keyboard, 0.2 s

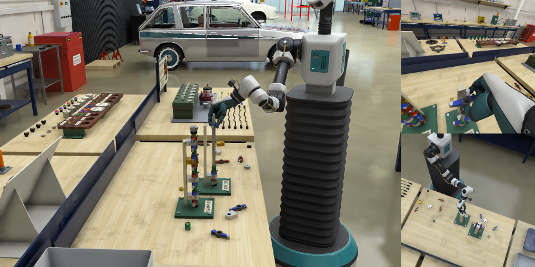R 51 538 1704, -33 87 -37, -75 0 66, 10, tips 16 28 124, 16 63 126, 7 45 63, -10 43 56, -22 42 51. Base. Camera 1587, 0 32 95, 100 1 0

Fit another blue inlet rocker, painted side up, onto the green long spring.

> f46 x10
